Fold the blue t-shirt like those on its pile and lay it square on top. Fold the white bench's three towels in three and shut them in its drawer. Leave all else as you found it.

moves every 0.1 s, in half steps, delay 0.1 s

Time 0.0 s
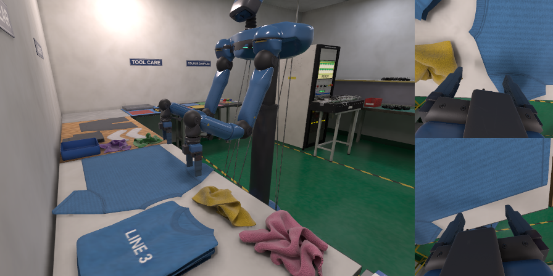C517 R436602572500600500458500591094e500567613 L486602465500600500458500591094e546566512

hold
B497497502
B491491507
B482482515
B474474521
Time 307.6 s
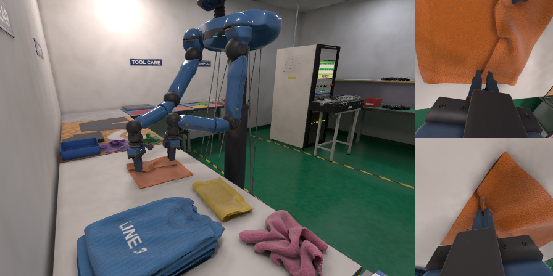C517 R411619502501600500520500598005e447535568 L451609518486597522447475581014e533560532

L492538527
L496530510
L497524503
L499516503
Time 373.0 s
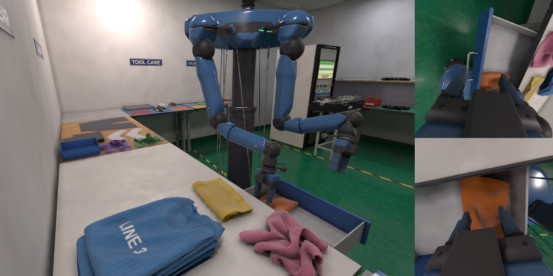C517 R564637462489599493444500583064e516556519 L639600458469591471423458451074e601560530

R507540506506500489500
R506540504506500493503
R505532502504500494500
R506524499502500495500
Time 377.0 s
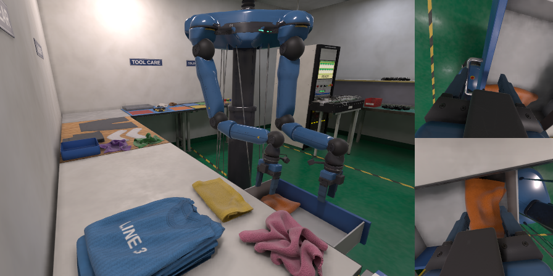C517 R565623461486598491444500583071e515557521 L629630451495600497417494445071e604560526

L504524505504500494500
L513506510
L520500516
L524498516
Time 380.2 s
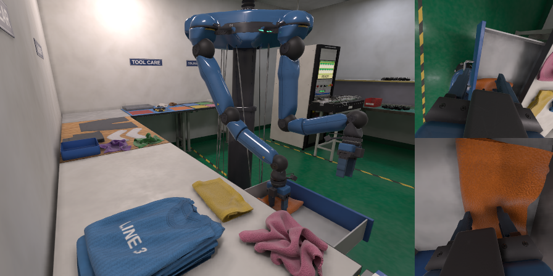C517 R582650461507600500445504583058e529549508 L641600447484597479419475447063e606560523

R499504503500500500490
hold
hold
hold
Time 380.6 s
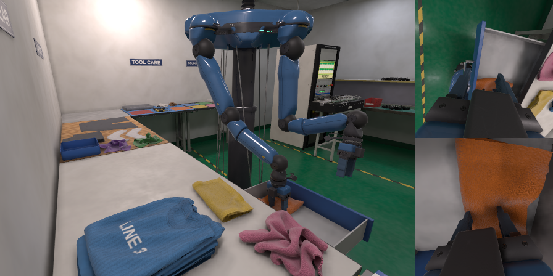C517 R582650461507600500445503583055e529549508 L641599447484597479419475447060e606560523

hold
hold
R498502501500500500490
R495502504500500500490
R494502507499500498490
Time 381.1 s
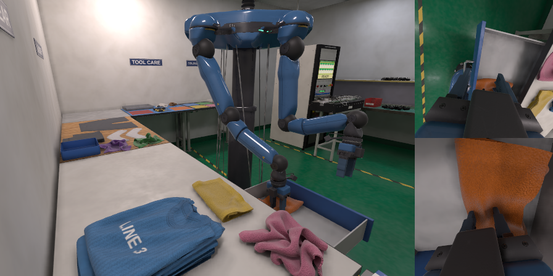C517 R582650461507600501445503583038e529549508 L641599447484597479419475447060e606560523

R493504509500500500490
R492504512500500500490
R492502512
R490502513
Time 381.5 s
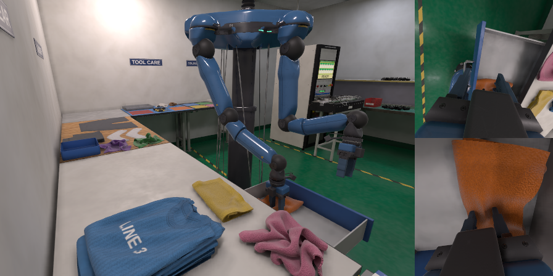C517 R581650463507600500445504583037e527550510 L641599447484597479419475447060e606560523

R493502509500500500490
R493504509501500502490
R491502510501500502490
R490502513500500500491
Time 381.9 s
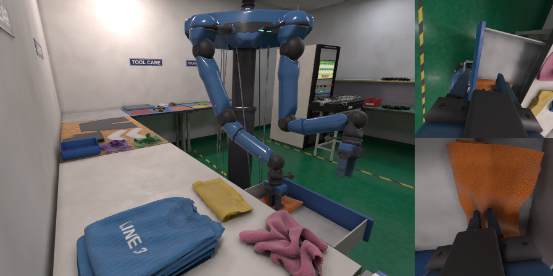C517 R580650465507600500445504583019e525552512 L641599447484597479419475447060e606560523

R492504512500500500495
R492504512500500500495
R494502507501500502494
hold
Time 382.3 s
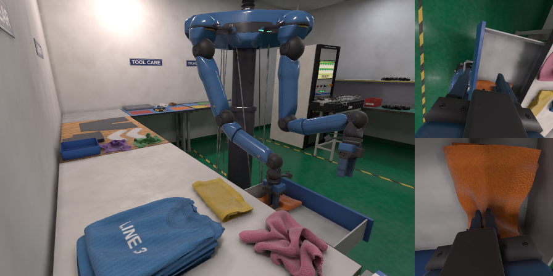C517 R578650467508600500445504583011e522553514 L641599447484597479419475447060e606560523

hold
hold
hold
R495490504
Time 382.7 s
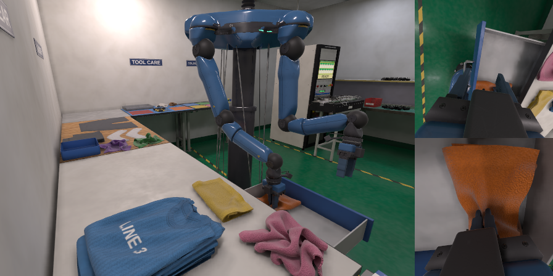C517 R578650467507600500445504583009e523553514 L641600447484597479419475447060e606560523

R492476508
R492468508
R494464507
R495462504
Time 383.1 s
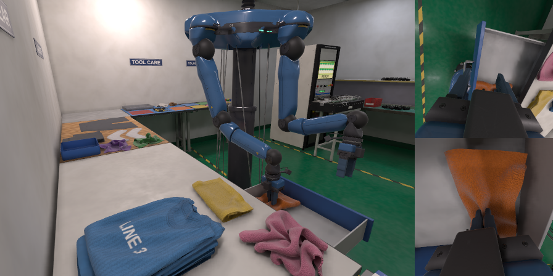C517 R577644468507600500445504583009e519555517 L641600447484597479419475447060e606560523

R497462503
R497462503
R496458502
R496456502
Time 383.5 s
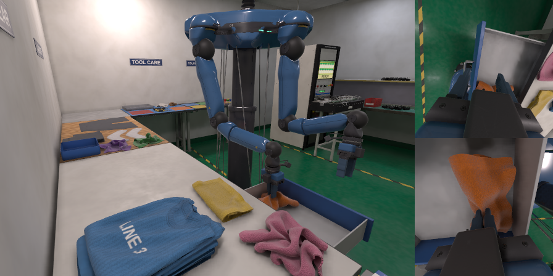C517 R576636469507600500445504583009e516556521 L641599447484597479419475447060e606560523

R497456503
R496454502
R496450502
R498448501
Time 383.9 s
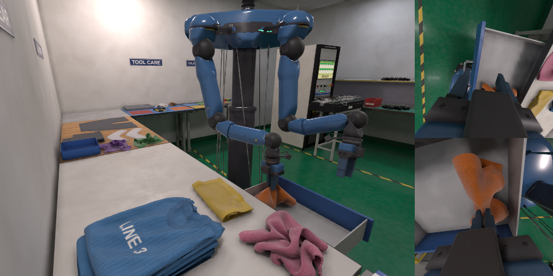C517 R575625469507600500445504583009e513557523 L641599447484597479419475447060e606560523

R498452501
R498472501
R500490500
hold
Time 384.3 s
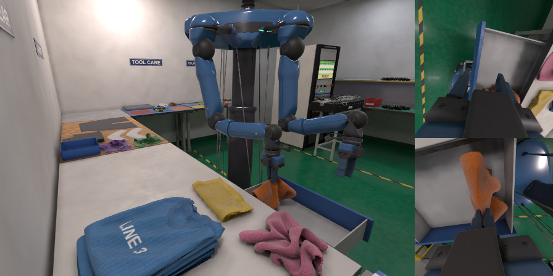C517 R575617469507600500445503583009e513558523 L641599447484597479419475447060e606560523

hold
hold
hold
hold
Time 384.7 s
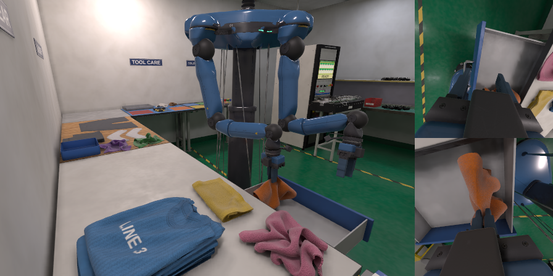C517 R575617469507600500445503583009e513558523 L641600447484597479419475447060e606560523

hold
hold
hold
hold
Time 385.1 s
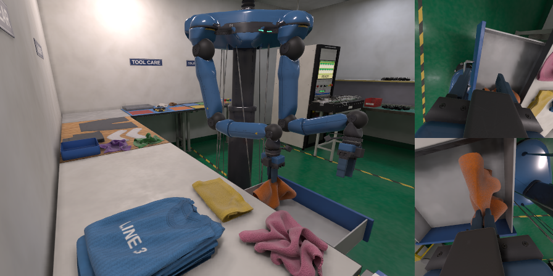C517 R575617469507600500445503583009e513558523 L641600447484597479419475447060e606560523

hold
hold
hold
hold
R498462501493500499500
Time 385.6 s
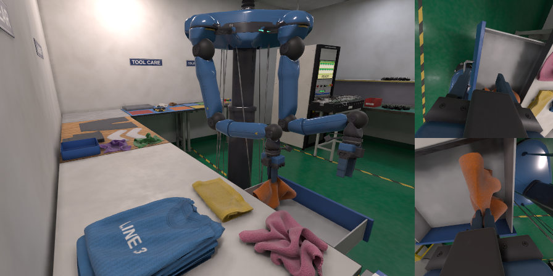C517 R575617469507600500445503583009e513558523 L641600447484597479419475447060e606560523

R496426500487500499500
R492414501485500500500
R487418501483500501500
R484424498482500499500
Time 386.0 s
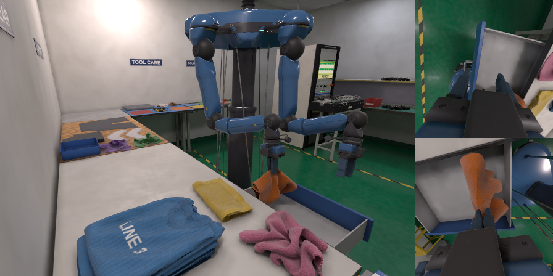C517 R574604469507599492445510583008e511558526 L641600446484597479419475447060e606560523

R482430499485500500500
R480440498485500500500
R477448497485500500500
R475460498483502501500
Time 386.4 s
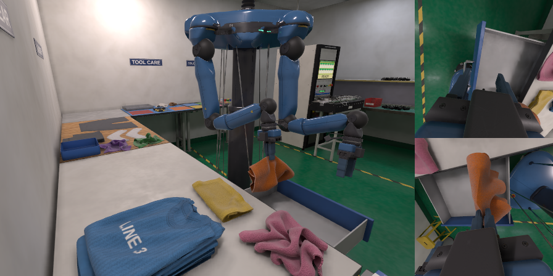C517 R570588469507598480445521581008e508559529 L641600447484597479419475447060e606560523

R474472500485502500500
R468482501490500502500
R459490500
R447492499500500504500
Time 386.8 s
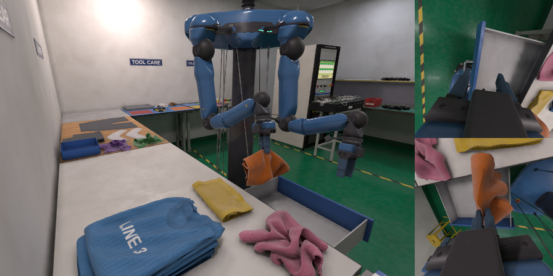C517 R564582469507595470445529579008e504560532 L641599447484597479419475447060e606560523

R439492500501502506500
R429492502498502505500
R421494503498500505500
R415496504500500504500
